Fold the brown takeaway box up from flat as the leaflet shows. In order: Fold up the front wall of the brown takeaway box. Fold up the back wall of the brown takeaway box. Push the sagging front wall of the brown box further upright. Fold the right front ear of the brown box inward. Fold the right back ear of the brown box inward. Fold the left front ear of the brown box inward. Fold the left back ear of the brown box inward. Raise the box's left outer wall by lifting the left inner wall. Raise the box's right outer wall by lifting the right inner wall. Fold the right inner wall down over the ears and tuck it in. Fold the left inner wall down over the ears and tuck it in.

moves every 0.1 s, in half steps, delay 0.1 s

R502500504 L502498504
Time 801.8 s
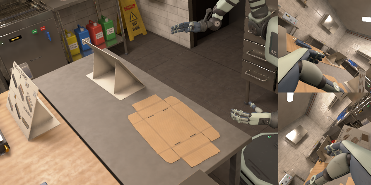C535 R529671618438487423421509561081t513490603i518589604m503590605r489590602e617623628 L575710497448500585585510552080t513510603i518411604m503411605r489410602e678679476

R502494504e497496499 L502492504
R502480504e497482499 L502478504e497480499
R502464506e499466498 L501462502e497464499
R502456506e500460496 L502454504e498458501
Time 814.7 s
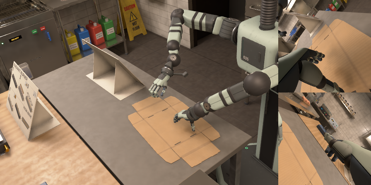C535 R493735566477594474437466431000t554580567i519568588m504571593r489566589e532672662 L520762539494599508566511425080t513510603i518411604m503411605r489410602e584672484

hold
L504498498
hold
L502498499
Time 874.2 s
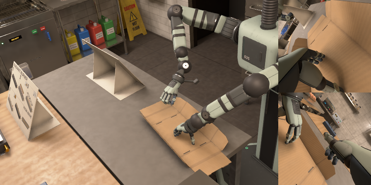C535 R507743562481596480433472431000t554580567i519556582m504559587r489554583e526659643 L518769523499600500561501421080t513508604i518412605m503413606r489412602e583675486

Lm498504501
hold
hold
hold
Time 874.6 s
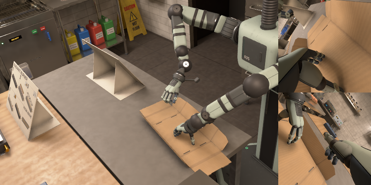C535 R507743562481596480434473430000t554580567i519556582m504559587r489555583e527659646 L518769523499600500561501421080t513508604i518412605m504412605r489412602e583675486

R498500501
R497502499
hold
hold
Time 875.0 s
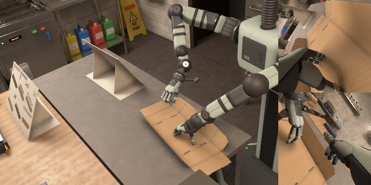C535 R507743562481596480434473430000t554580567i519556582m504559587r489555583e527659646 L518769523499600500561501421080t513508604i518412605m503412605r489412602e583675486

hold
Rt502498501i499501502
Rt509482512i498506513m500494497r500498498
Rt505456528i496519522m500488493r501490494 Lm497504502
Rt483432536i495529519m500482484r502483484
Rt454425526i495526508m501485482r502481480
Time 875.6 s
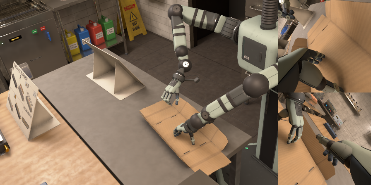C535 R507743562481596480434473430000t563556584i517568601m504551582r490549579e526659646 L518769523499600500561501421080t513508604i518412605m503412605r489412602e583675486

Rt454447513i498514500m500490487r502488483
Rt468469500i498504499m500496493r501494489
Rm500498495r500499493
Rt495495498m501498495r500500495
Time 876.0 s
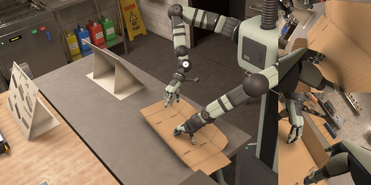C535 R507743562481596480434473430058t516493604i513587604m504538566r492533559e526659646 L518769523499600500561500421080t513508604i518412605m503412605r489412602e583675486

R512502503500498500500
R548510510499494498500
R579518516501490497500
R598526521502488499500
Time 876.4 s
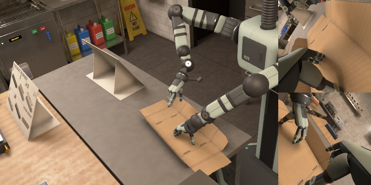C535 R514745564482596480436473428060t513490603i512589604m505536562r492534555e527660647 L518769523499600500561501421080t513508604i518412605m503412605r489412602e583675486

R585538516498488501500
R540554502493494505500
R491548493489498509500 Lm498505502
R455512480486500513500e501548506
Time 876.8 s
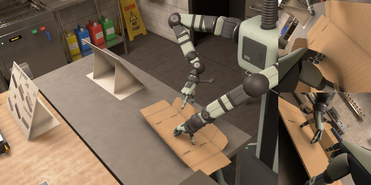C535 R526754565481595475441469425060t513490603i512589604m505536562r492534555e526678652 L518769523499600500561500421080t513508604i518412605m503412605r489412602e583675486

R436484467e498494490
R425484456503498497500
R421498453514498487500t499501501
R429516461521502484500
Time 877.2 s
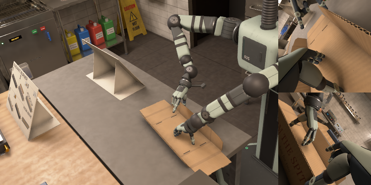C535 R513752559480594474442467425062t514488602i512589604m505536562r492534555e525675649 L518769523499600500561500421080t513508604i518412605m503412605r489412602e583675486

R446524471521502484500t498504501
R471516484513502490500t497506502 Lm499505502
Rt496508503
Rt496509503 Lm499505503
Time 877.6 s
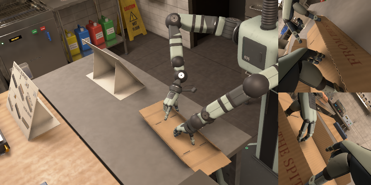C535 R505756554489598485439481423065t514485601i512589604m505536562r492534555e522667636 L518769523499600500561501421080t513508604i518412605m503411605r489412602e583675486

Rt496509503
Rt496509503 Lm500506503
R513486505497498503500
R534464518495498504500t497509503
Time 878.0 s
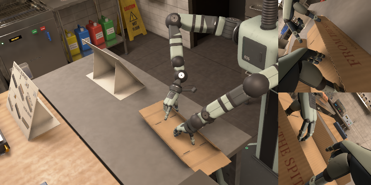C535 R505756554489598485439481423063t513488603i512589604m506536562r492534555e522667635 L518769523499600500562500421080t513508604i518412605m503411605r489412602e583675486

R549444538492496508500t498508502e523484573
R550436555491490508500e537494606
R542452578493478505500t499503501e557514632
R531482593498468501500t501497499e578536650 Lm500507502
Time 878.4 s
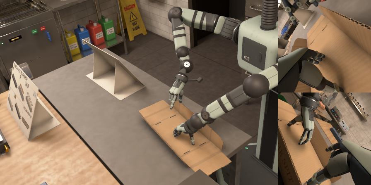C535 R514744563484597479444474421054t510496605i512589604m505536562r492534555e527664650 L518769523499600500562501421080t513508604i518412605m503411605r489412602e583675486

R523518593499464498500t502494498e582562630
R516546582499466498500t502494498 L509522496e494512507
R501566552500478500500 Lm500507502
R481574517498492501500
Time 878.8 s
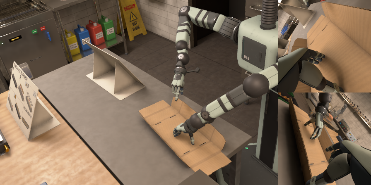C535 R518751583490596475465473410060t512491603i512589604m506536562r492534555e544677677 L518769523499600499562500421080t513508604i518412605m503412605r489412602e583676485

R461556491493504503500
R447526479487510506500
R441504473483512507500
R443494468483512507500
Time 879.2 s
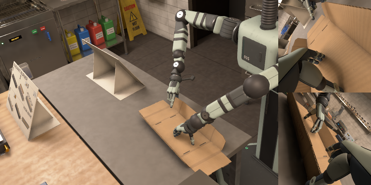C535 R507759579486594468462465414060t513490603i512589604m506536562r492534555e536678669 L518769523499600500562501421080t513508604i518412605m504412605r489412602e583675485

R451488456484510509500
R460482439486506508500 Lm500507502
R484480422490504507500
R511480410493502503500
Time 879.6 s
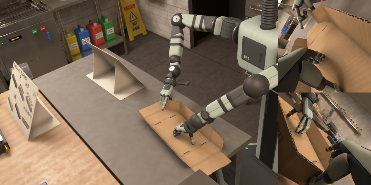C535 R499756569480590460460456420061t512489603i512589604m506536562r492534555e531679662 L518769523499600499562500421080t513508604i518412605m503412605r489412602e583675485

R545488413500500500500
R571498428506500498500t501500500
R582512454511498495500e481504456
R579522477515494494500e487504469
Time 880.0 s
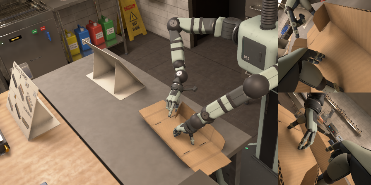C535 R510754553480590461459457420061t511489603i512589604m506536562r492534555e524678649 L518769523499600500562501421080t513508604i518412605m504412605r489412602e583675485

R554520494511494495500t502501500
R523508499t503501500
Rt503502500 Lm500508502
Rt503502500
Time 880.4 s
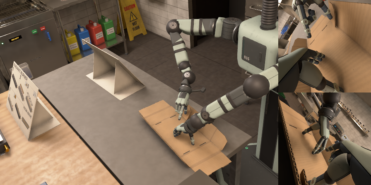C535 R519757552484593466461463416059t512491603i512589604m506536562r492534555e523679644 L518769523499600500562500421080t513508604i518412605m503412605r489412602e583675485

Rt503503500
Rt502502501
Lm500508503
hold
hold
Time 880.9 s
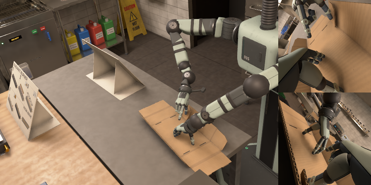C535 R519757552484593466461463416056t514494604i512589604m506536562r492534555e523679644 L518769523499600500562500421080t513508604i518412605m503412605r489412602e583675485

R501500497t500500499
hold
hold
Rt501500500
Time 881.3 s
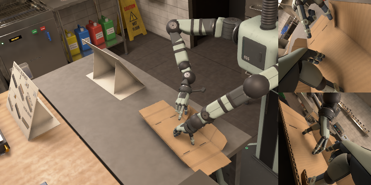C535 R519757552484593466461463416056t514495603i512589604m506536562r492534555e523679644 L518769523499600500562500421080t513508604i518412605m504412605r489412602e583675485

Rt500500501
Lm499509502
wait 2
Rt500499499
Lm500509503
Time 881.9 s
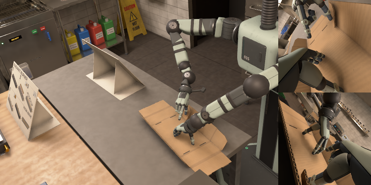C535 R519757552484593466461463416055t514495604i512589604m506536562r492534555e523679644 L518769523499600500562500421080t513508604i518412605m503412605r489412602e583675485

Rt499499499
R482492503498502501500
R454478509493502503500
R433460522489502505500
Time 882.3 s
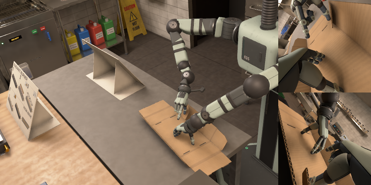C535 R516756552483592465460461417055t513495603i512589604m506536562r492534555e523679645 L518769523499600500562501421080t513508604i518412605m503412605r489412602e583675485

R426448536491502504500t500497501
R419444530493502503500t500496501
R410450515494502502500t500496500
R403460496496500502500 Lm500509502
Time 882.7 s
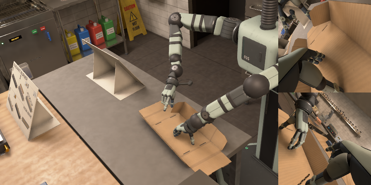C535 R500745558480589459461455420059t513491604i512589604m506536562r492534555e527674654 L518769523499600500562500421080t513508604i518412605m503412606r489412602e583675485

R396470486e489494474
R394484481e482504458
R395502480
R396510477 Lm500508502
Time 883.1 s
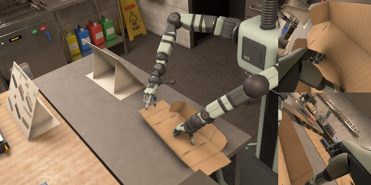C535 R478741555480589458461454420060t513490603i512589604m506536562r492534555e525672649 L518769523499600500562501421080t513508604i518412605m503413605r489412602e583675485

R396514477499500503500
R407530481
R424550485
R460560498
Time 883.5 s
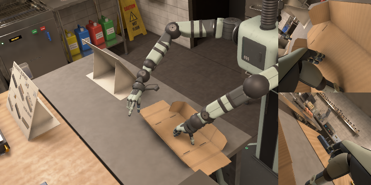C535 R457746551480588458462453420060t513490603i512589604m506536562r492534555e520679634 L518769523499600500562501421080t513508604i518412605m504412605r489412602e583675485

R503560512
R536544524
R553526532 Lm499508502
R560508528
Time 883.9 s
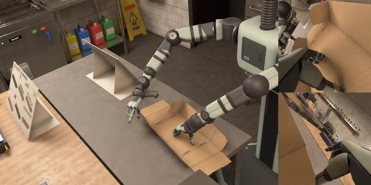C535 R460757555479588458461453421060t512490603i512589604m506536562r492534555e520687634 L518769523499600500562501421080t513508604i518412605m503412605r489412602e583675485

R565500524
R569494509t501499500e509478546
R574488494e509482535
R573484468e501486513
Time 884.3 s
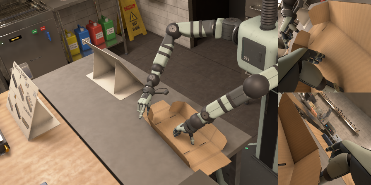C535 R472756558479588458461453421060t512490603i512589604m506536562r492534555e522683641 L518769523499600500562501421080t513508604i518412605m503413605r489412602e583675485

R567482438t501499500
R546490415
R516498401
R488508407
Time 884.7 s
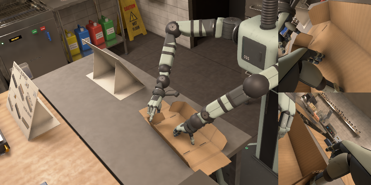C535 R484753545479588458462453421061t512489603i512589604m506536562r492534555e521680639 L518769523499600499562500421080t513508604i518412605m503412605r489412602e583675485

R471516423 Lm500508502
R472514449t502501500 Lm500508502
R486508478
Rt501502501
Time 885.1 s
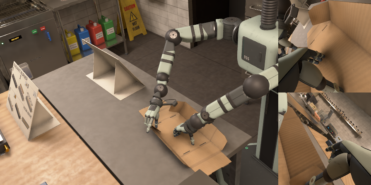C535 R479756531480588458461453421062t513488603i512589604m506536562r492534555e519684623 L518769523499600500562501421080t513508604i518412605m503412605r489412602e583675485

hold
Lm500508503
Rt500502501
hold
R507492517
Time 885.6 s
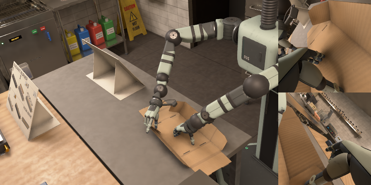C535 R479756531479588458461453421061t514489603i512589604m506536562r492534555e519684623 L518769523499600500562500421080t513508604i518412605m503412605r489412602e583675485

R519478544500502500500
R521462569502500499500t499501500
R515448581504496498500t499500500e515460590
R519456570509488496500t499499500e517462575 Lm500509502
